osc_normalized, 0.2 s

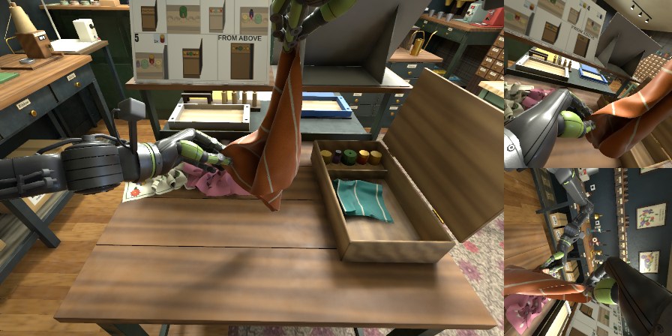R 475 -42 465, 57 29 -77, -33 94 12, 0, tips 11 46 124, 21 50 126, 2 53 128, -13 47 122, -28 49 109. L 480 65 250, 9 -88 -47, -100 -8 -2, 0, tips 16 -41 125, 22 -53 126, 4 -49 126, -13 -47 122, -28 -49 110. Base. Head 0 40. Camera 109 14 539, 76 -1 -65, 0 -100 1

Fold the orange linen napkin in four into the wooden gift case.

[-0.079, -0.033, -0.085, 0.085, 0.090, 0.084, 1.00, 0.000, 0.000, 0.000, 0.000, 0.000, 0.000, 0.000, 0.000, 0.000, 0.000, 0.000, 0.000, 0.000, 0.000, 0.000, -0.042, 0.146, 0.079, 0.168, 0.014, -0.070, 1.00, 0.000, 0.000, 0.000, 0.000, 0.000, 0.000, 0.000, 0.000, 0.000, 0.000, 0.000, 0.000, 0.000, 0.000, 0.000, 0.000, 0.000, 0.000, 0.000, 0.000]
